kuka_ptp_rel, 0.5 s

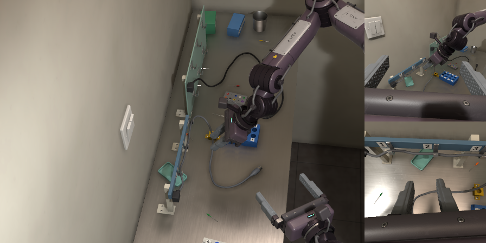R joints 70 63 -88 116 -47 -44 -54, 542 -228 998, 64 -2 -77, -2 -100 1, 33. L joints -14 26 22 144 -64 8 -131, 387 85 1219, 47 -88 -7, -88 -46 -9, 110. Torso joints 828. Camera 530 819 2381, 6 -63 -77, -100 -1 -7

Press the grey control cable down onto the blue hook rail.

R: PTP_REL {A1 -0.44, A2 8.48, A3 -0.26, A4 6.61, A5 4.48, A6 2.22, A7 -5.84}
R: GRIP(66.4)
L: PTP_REL {A1 0.21, A2 0.07, A3 -0.23, A4 -0.21, A5 0.04, A6 -0.12, A7 -0.02}
